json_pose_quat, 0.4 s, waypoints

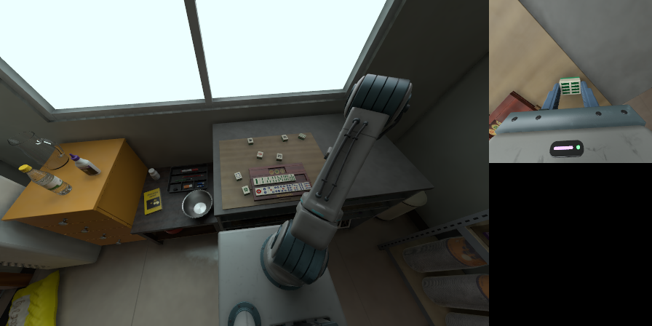R 438 -351 45, 0 1 -100, -59 -81 -1, 39. Base. Camera -1 141 734, 61 -7 -79, -11 -99 0
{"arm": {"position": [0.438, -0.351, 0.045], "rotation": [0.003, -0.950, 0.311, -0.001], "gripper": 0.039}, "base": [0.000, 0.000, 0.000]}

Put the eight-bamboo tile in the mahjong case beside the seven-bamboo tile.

{"arm": {"position": [0.430, -0.291, 0.080], "rotation": [0.002, -0.890, 0.457, 0.000], "gripper": 0.029}}
